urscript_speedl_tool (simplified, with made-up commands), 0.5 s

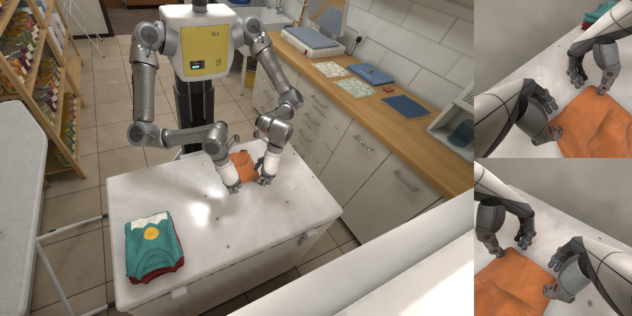R 48 767 558, 7 91 41, 47 33 -82, 35, tips 14 25 134, 25 76 135, 6 76 136, -11 77 131. L 150 766 597, -29 91 30, -8 -33 94, 34, tips 15 -26 134, 25 -76 135, 7 -76 135, -11 -77 131. Base. Camera 829, 6 74 66, 100 -9 0

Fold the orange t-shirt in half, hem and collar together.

right: speedl(in_tool([-0.011, 0.011, 0.046, -0.01, 0.01, 0.00]), a=5)
right: rq_move(169)
right: set_thumb([0.000, 0.000, 0.000])
right: set_index([0.000, 0.000, 0.000])
right: set_middle([0.000, 0.000, 0.000])
right: set_ring([0.000, 0.000, 0.000])
left: speedl(in_tool([-0.011, -0.010, 0.047, -0.01, 0.00, 0.00]), a=5)
left: rq_move(171)
left: set_thumb([0.000, 0.000, 0.000])
left: set_index([0.000, 0.000, 0.000])
left: set_middle([0.000, 0.000, 0.000])
left: set_ring([0.000, 0.000, 0.000])
set_base([0.000, 0.000, 0.000])
